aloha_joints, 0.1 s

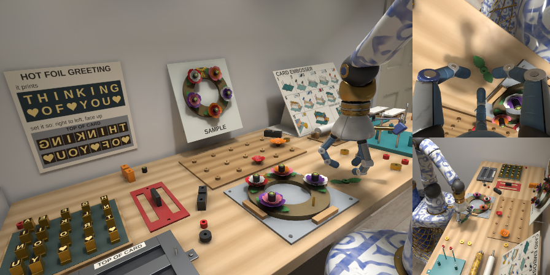R joints 39 -6 15 137 1 49 -116, 305 -113 37, -1 -1 -100, -1 100 -1, 42, tips 0 -29 133, 25 14 133, -25 15 133. Torso joints 427. Base. Camera 6 460 344, 83 -45 -32, -50 -86 -9
[0.688, -0.098, 0.253, 2.391, 0.020, 0.850, -2.029, 0.30, 0.000, -0.029, 0.133, 0.025, 0.014, 0.133, -0.025, 0.015, 0.133, 0.427, 0.000, 0.000, 0.000]

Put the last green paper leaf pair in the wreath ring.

[0.688, -0.097, 0.251, 2.391, 0.023, 0.850, -2.034, 0.30, 0.000, -0.030, 0.133, 0.026, 0.015, 0.133, -0.025, 0.015, 0.133, 0.427, 0.000, 0.000, 0.000]
